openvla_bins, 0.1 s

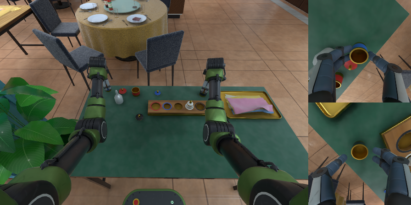R 337 -97 904, 0 62 79, -47 69 -55, 60, tips 0 -39 145, 12 38 146, -12 38 147. L -314 -110 918, 0 61 79, -41 -72 56, 34, tips 0 26 145, 12 -25 147, -12 -25 146. Base. Head 0 52. Camera 727, 0 -61 -79

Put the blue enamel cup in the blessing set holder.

128 130 131 128 128 128 118 128 128 128 128 128 128 128 128 128 142 123 126 128 131 132 38 128 128 128 128 129 128 128 129 128 128 128 128 128 128
